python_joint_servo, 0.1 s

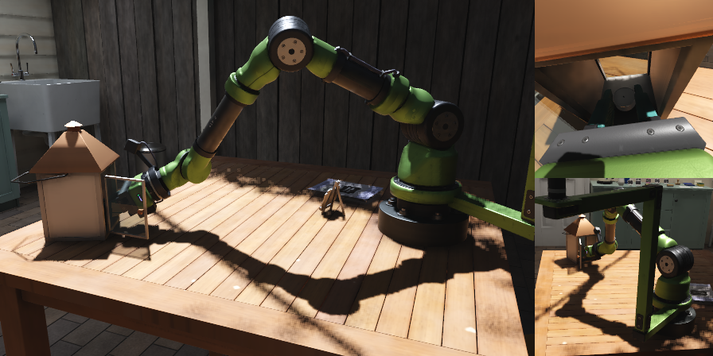R joints 8 58 -25 93 144 46 23, 602 -251 33, 88 -22 -42, -24 -97 0, 37. Camera 621 679 346, -37 -89 -26, -92 39 0
arm.servo_j([0.139, 1.015, -0.438, 1.626, 2.505, 0.811, 0.407])
arm.gripper.move(0.037)

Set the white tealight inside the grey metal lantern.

arm.servo_j([0.144, 1.035, -0.434, 1.594, 2.510, 0.800, 0.415])
arm.gripper.move(0.032)
